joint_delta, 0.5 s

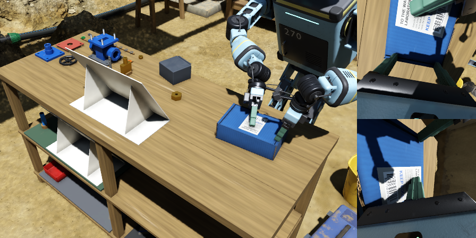R joints 107 -7 -96 56 47 -37 -40, 679 177 89, 66 48 -58, 47 34 82, 0. L joints 106 40 -75 70 90 -85 -46, 626 277 89, 7 -24 -97, -96 -28 0, 96. Torso joints 420. Base. Camera 1562 735 924, -52 -58 -63, -74 67 1

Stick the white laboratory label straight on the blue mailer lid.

R491576504694404410615500 L491497495493494510497501 T499 B500500500
